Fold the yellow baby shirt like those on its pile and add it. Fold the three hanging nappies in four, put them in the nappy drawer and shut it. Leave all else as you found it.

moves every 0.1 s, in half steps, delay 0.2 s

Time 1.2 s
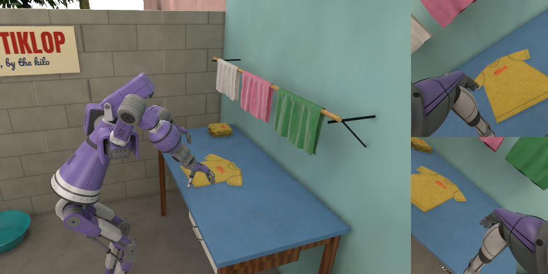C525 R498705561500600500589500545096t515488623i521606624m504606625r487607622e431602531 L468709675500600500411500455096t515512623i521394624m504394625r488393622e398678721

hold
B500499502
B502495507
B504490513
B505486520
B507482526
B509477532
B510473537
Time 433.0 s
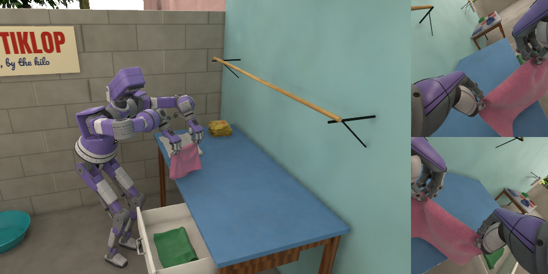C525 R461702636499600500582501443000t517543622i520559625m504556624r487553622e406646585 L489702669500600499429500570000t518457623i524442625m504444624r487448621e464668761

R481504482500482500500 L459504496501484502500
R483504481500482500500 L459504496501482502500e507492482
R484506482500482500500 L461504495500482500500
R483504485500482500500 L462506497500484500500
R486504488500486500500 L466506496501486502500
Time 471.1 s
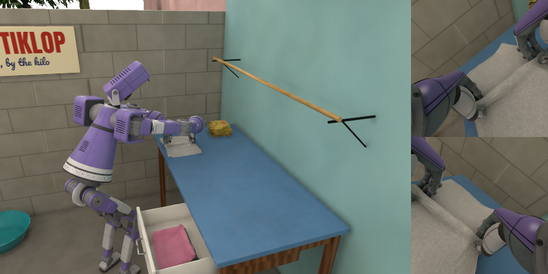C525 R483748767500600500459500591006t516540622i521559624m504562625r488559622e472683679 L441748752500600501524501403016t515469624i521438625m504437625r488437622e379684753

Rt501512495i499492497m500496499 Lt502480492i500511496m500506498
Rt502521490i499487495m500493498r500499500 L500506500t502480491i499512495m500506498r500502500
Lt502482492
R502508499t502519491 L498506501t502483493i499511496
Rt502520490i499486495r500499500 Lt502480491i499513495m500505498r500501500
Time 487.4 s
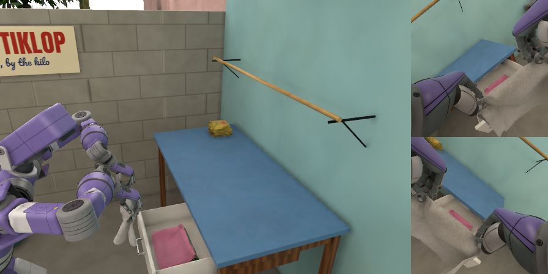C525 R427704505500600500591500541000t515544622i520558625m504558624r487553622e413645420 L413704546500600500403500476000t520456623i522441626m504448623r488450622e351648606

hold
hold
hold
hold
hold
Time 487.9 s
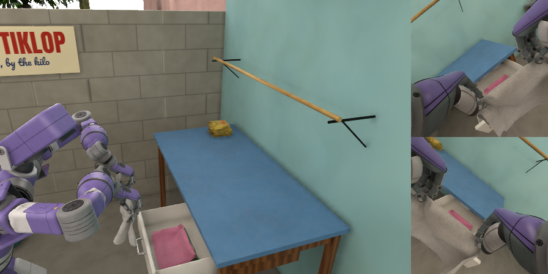C525 R427704505500600500591500541000t515544622i520558625m504558624r487553622e413645420 L413704546500600500403500476000t520456623i522441626m504448623r488450622e351648606

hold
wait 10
R500506500 L500506500
R498512501 L498512501
R496520501 L496520501
R496526501 L496526501
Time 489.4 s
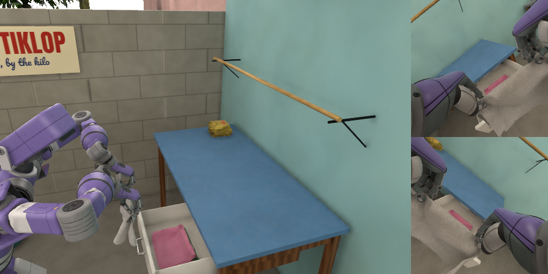C525 R427705505500600500591500541000t515544622i520558625m504558624r487553622e413645420 L413705546500600500403500476000t520456623i522441626m504448623r488450622e351648606

R497534500 L496532501
R498536501 L497536500
R498536501 L498536501
R498536501 L498536501502500499500
R500536500e505514506 L498536501e508514497
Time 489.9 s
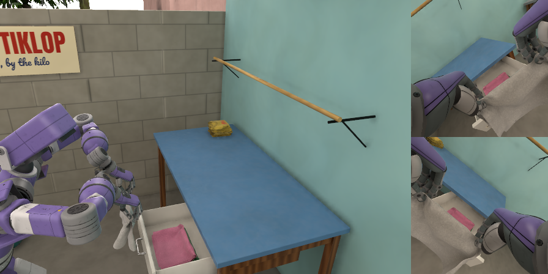C525 R427712506500600500591500541000t515544622i520558625m504558624r487553622e415649421 L412712546500600499403500476000t520456623i522441626m504448623r488450622e352652607

R500534500 L500534500
R503534500 L503534500
R504536502 L504536502
R505536504 L507536502
R507534502 L507534502
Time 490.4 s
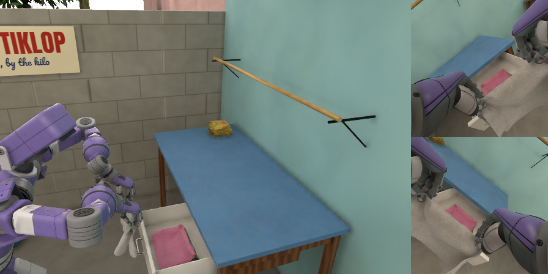C525 R427723506500600500591500541000t515544622i520558625m504558624r487553622e417655423 L413723546500600500403500476000t520456623i522441626m504448623r488450622e354658606

R508530501 L507530502
R508526501 L508524504
R511520504 L511520504
R515516506e502502509 L515516506e506502498
R522512508 L522514508
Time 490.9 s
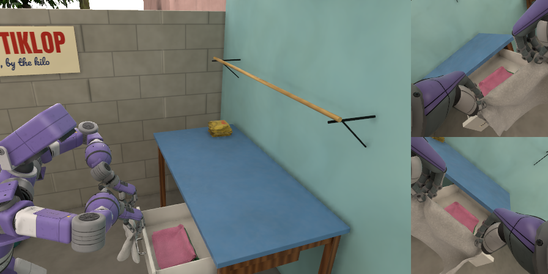C525 R429730506500600500591500541000t515544622i520558625m504558624r487553622e417660424 L414730547500600500403500476000t520456623i522441626m504448623r488450622e355662606

R527510509 L527510509
R531510511 L531510511
R534510512 L535510513
R537508512 L535508513
R538508513 L537508512
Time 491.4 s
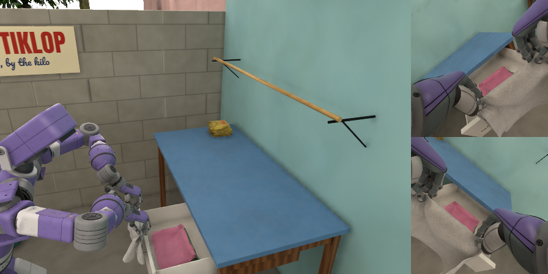C525 R435734509500600500591500541000t515544622i520558625m504558624r487553622e418661427 L421734549500600500403500476000t520456623i522441626m504448623r488450622e357664605

R537510515e503500520 L538508513e512498493
R535510513 L537510515e514498489
R533510510 L533510513
R530512510 L530512510
R527514509 L527514509
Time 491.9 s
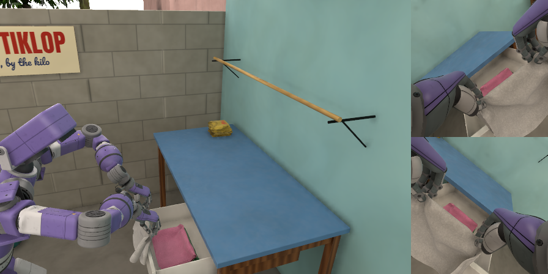C525 R445736512500600500591500541000t515544622i520558625m504558624r487553622e419662431 L431736553500600500403500476000t520456623i522441626m504448623r488450622e360664602

R525518509 L525518509
R525522509500500497500 L525522509
R526526508 L527526509500500497500
R526528508500500497500 L526528510
R525530509502500496500 L525528509500500497500
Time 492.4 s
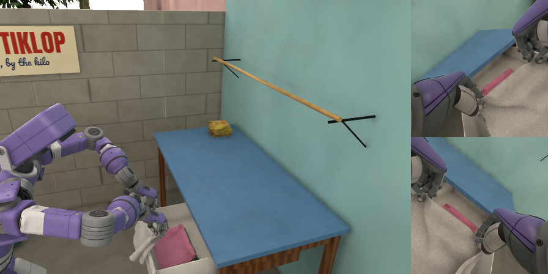C525 R452741515500600500591500541000t515544622i520558625m504558624r487553622e420665434 L438741555500600500403500476000t520456623i522441626m504448623r488450622e363667600

R525530509 L525530509501498494500
R523528507e501514517 L522530508e511514489
R522526508502500496500e501512517 L519528508500500497500
R520526507 L520524507
R515524506 L515522506500500497500
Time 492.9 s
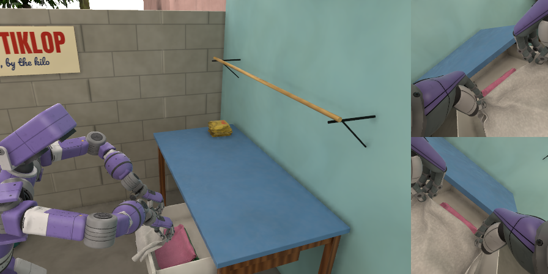C525 R459749517502600501591498541000t515544622i520558625m504558624r487553622e421670439 L445749558503600501403503475000t520456623i522441626m504448623r488450622e366672597

R512520503500500497500 L512520506
R508514504 L510514503500500497500
R507508502502502499500 L507508502
L501504502502500499500
hold
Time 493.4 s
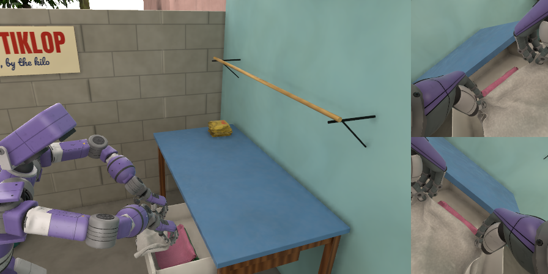C525 R463755519504600502591495541000t515544622i520558625m504558624r487553622e421674442 L449754559505600501403505476000t520456623i522441626m504448623r488450622e368676594

L500500500
hold
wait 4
R503504500 L501504502
R504508502 L504508502
R508512504 L510512503
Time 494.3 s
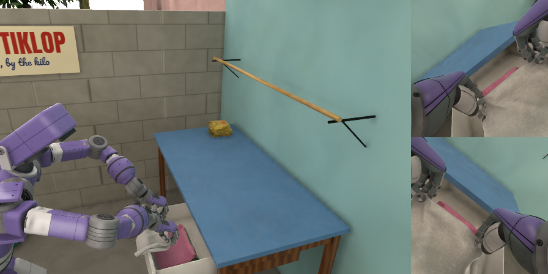C525 R464755519505600502591495540000t515544622i520558625m504558624r487553622e421674442 L450755559505600501403505476000t520456623i522441626m504448623r488450622e368676594

R511516504500498497500 L512516503
R515520506 L514520505
R516522505 L516522505
R518524507 L519522508500500497500
R519522505 L519522508
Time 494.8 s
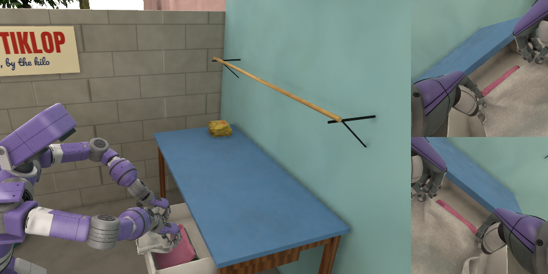C525 R467760520506600502591494541000t515544622i520558625m504558624r487553622e420678445 L453760561505600501403505476000t520456623i522441626m504448623r488450622e370679591

R518520507502500499500 L518522507
R518518507 L518518507
R518516507500500497500 L519514505500500497500
R518514507500500497500e499508521 L518512507
R518512507500500497500 L516512505500500497500
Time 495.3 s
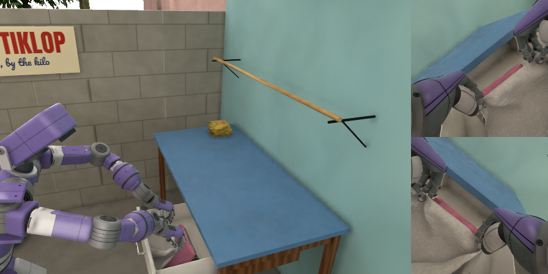C525 R472765522506600503591493541000t515544622i520558625m504558624r487553622e420682450 L458765562507600502403507476000t520456623i522441626m504448623r488450622e372684587

R520510507502500496500 L518510507500500497500
R518512507 L519510508500500497500
R518508507 L518510507500500497500
R518508507500500497500 L518510507500500497500e511504484
R518508507502500496500 L518508507500500497500
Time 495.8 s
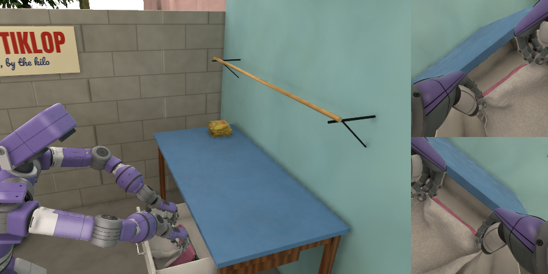C525 R477768524508600504591491541000t515544622i520558625m504558624r487553622e419685455 L463768564509600502403509476000t520456623i522441626m504448623r488450622e374687583

R516508505 L518506507502500496500
R516506505500500497500 L518506507
R516506505500500497500 L516506505500500497500
R518506507 L515506506500500497500
R518506507502502496500 L515506506500500497500
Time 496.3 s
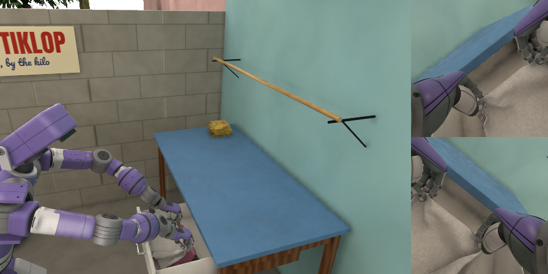C525 R482770525511599504590488541000t515544622i520558625m504558624r487553622e418688459 L468770566511599503404511476000t520456622i522441626m504448623r488450622e376688579

R516506505 L516506505500500497500
R514504505 L514504505
R511504504502500499500 L511504504500500497500
R507504502 L508502504
R506502501 L507502502
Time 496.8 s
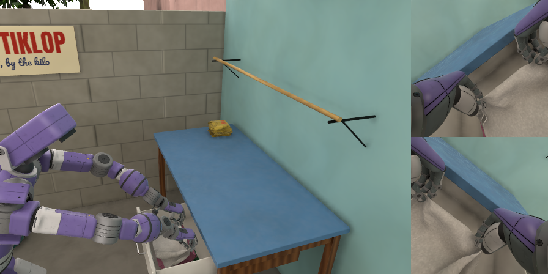C525 R486772526513599506590486540000t515544622i520558625m504558624r487553622e416690463 L472771567513599503404513476000t520456622i522441626m504448623r488450622e378691575

R504500502
hold
hold
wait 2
R500504500 L500504500
R502508499 L501508502
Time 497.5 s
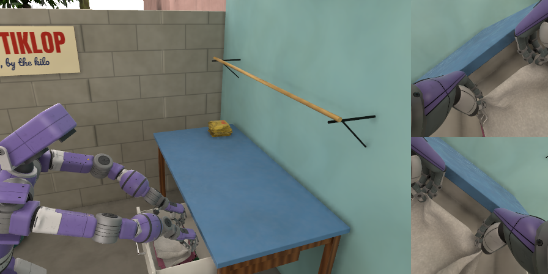C525 R487772527513599506590486540000t515544622i520558625m504558624r487553622e415691464 L473772567514599503404514476000t520456622i522441626m504448623r488450622e378691573

R503512500499500498500 L501514502502500499500
R503514500500500497500 L501516502
R501514502 L504514502502500499500
R504510502t503521489i500484493m500492497 L504510502t499475487i498522491
R504506502500500497500t502515493i500487495m500494498 L503506500500500497500t498482491i498518493m500503499r500499500
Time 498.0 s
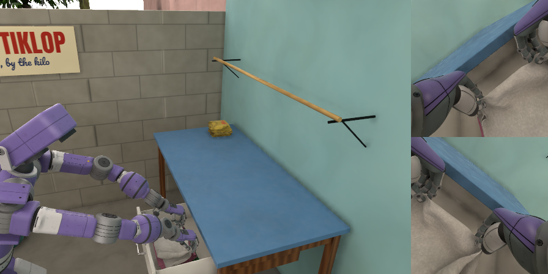C525 R487774527514599506590485540000t515544622i520558625m504558624r487553622e414693466 L473774568514599504404515476000t520456622i522441626m504448623r488450622e378693571

R503502500t502513495i499489496m500495498 Lt496497499i498508497m500497501r500495500
R503500500t501508497i499492497m501496498r500501500 L502500503t495508502i498501499m500493502r500493500
R503500500502500499500t500498500i500498499m501500499r500505500 L504498502502500499500t495509502m500494502r500494500
R503500500500500497500t499490502i500503500m500503500r500508500 L503500500502500496500t496512501i499497499m500492501r500493500
R504500499500500497500t499490502r500506500 L503500500t498506500i499498499m500498500r500497500
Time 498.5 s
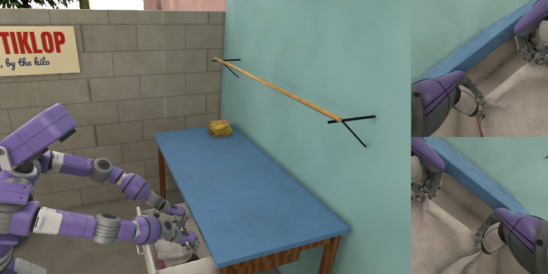C525 R488775527515599506590484540000t516543622i521558625m504558625r487554622e413695468 L474776568516599504404516476002t517460624i521442626m504443625r488444622e378695569

R503498500t499487502i500506501m500505501r500507500 Lt500506500i500495500m500495500r500494500
R501498502500500497500t500495500i500503500m500502500r500503500 L503498500500500497500t500502500m500498500r500497500
R504498502502500496500t500495500i500505500m500505500r500505500 L503498500t500504500i500495501m500495500r500495500
Rt501499500i500502500m500502500r500502500 L503498500500500497500t500502500m500498500
R503498500502500499500t500496500i500505500m500505500r500505500 L503498500t500505500i500495500m500495500r500495500
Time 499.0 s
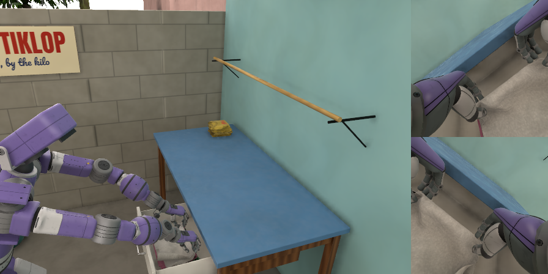C525 R489775527517598507590482540018t514530625i521563625m504563625r487563622e413695468 L475775568518598505405519476017t515470624i521437625m504437625r488437622e378695569

R503496500500500497500t500498500i500502500m500502500r500503500 L503498500500500497500t500502500i500498500m500498500r500498500
R503496500502500496500t500496500i500503500m500504500r500504500 L503498500t500503500i500497500m500497500r500497500
R504496502i500502500m500502500r500502500 L501498502502500496500
R504496502502500496500i500503500m500502500r500502500 L503496500502500496500t500503500i500498500m500498500r500498500
R502494503t500498500m500502500r500502500 L504494502500500497500i500498500m500498500r500498500
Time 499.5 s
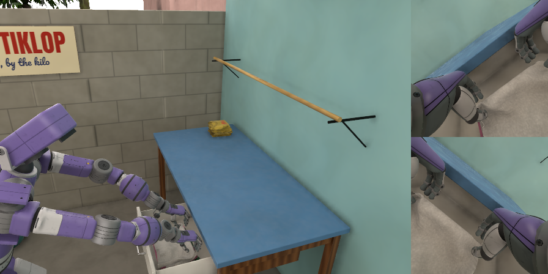C525 R490775528520598508589479540026t515526624i521568625m504568625r487569622e413695467 L475775568520598505405521476026t515474624i521432626m504432625r487432622e378696569

R500492500 L504492502500500497500r500498500
R500490500502500499500t500498500i500501500 L501490502t501502500m500498500
R500488500m500501500e507486492 L497486500i500499500
R497484500500500500500i500501500r500501500 L496484498r500499500
R495478496 L494478499
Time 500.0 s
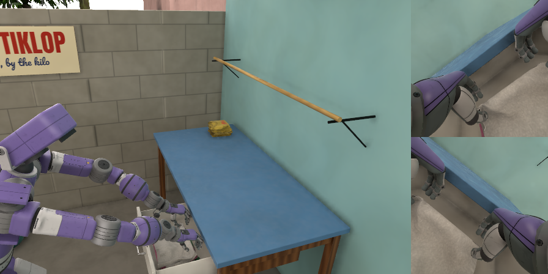C525 R490773528522597509589476540033t515523624i521571625m504571625r487571622e414695466 L476773569523597506406524476032t515477624i521429626m504429625r487429622e377695571

R495474496498500501500t500499500i500501500m500503500 L494472499t500501500i500499500m500498500
R492470496 L492468496500500503500m500496500e498468524
R488470497498500504500i500501500m500504500r500501500 L489472496r500499500
R488468494m500501500 L488470497498500504500
R486472495498500504500 L486472495498500504500m500501500
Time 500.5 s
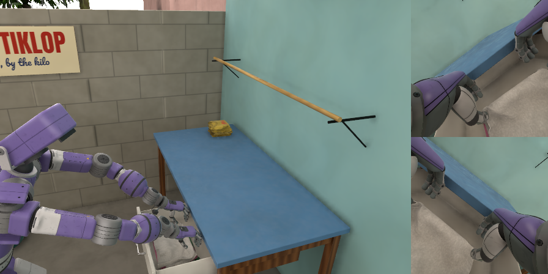C525 R488767527522597509589477540035t515522624i521572625m504572625r487572622e416690461 L474767568522597506406523476035t515478624i521428626m504428625r487428622e376691577

R486468495498500504500 L486468495499500506500m500501500
R485466494499500506500 L485466494499500506500
R482462493498500507500 L482462493499500506500
R481458495498498507500e510458480 L480458493498500507500e493460523
R478458494498498507500 L480458493498500507500
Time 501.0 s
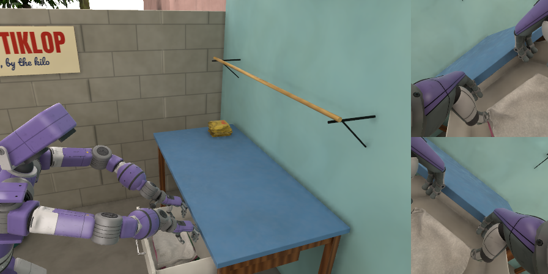C525 R485759526518598508590480540036t515522624i521573625m504573625r487573622e419682455 L471759567519598505405519476036t515479624i521428626m504428625r487427622e375684583

R481460492496500508500 L480460493499500508500
R482464493496500508500 L481464492499500508500
R485468494496500505500 L485466494498502507500
R488478497498500504500 L489476496
R492484499 L493486498498500504500
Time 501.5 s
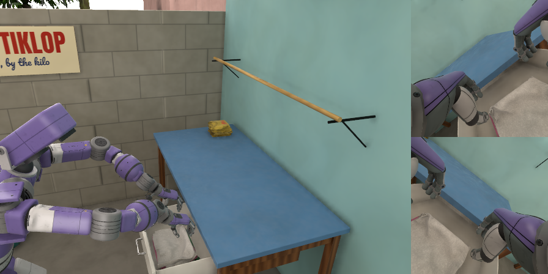C525 R479748524512599505590487541036t515522624i521573625m504573625r487573622e421673449 L465748565512599504404513476036t515479624i521428626m504428625r487427622e373674589

R496492498 L497494500
R499498498498500501500
L500500500
hold
Rt500503500i500497500m500498500r500497500 L499500498
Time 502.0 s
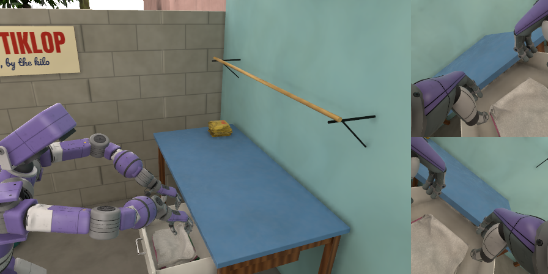C525 R477744523510599504591489541036t515522624i521573625m504573625r487573622e421670447 L463744564510599503403510476036t515479624i521428626m504428625r487427622e372672590

R495498496502500499500t500505500i500495500m500496500r500494500 L494498499
R487498493t500505500i500495500m500496500 L487496500500500497500
R475496487502498496500t500504500i500495500m500496500r500495500e499492473 L477494500501502494500
R464492480504498492500t500503500m500496500e498492461 L468492502501502494500e480490526
R453490475505498491500t501503499m500499500 L460488501502502493500
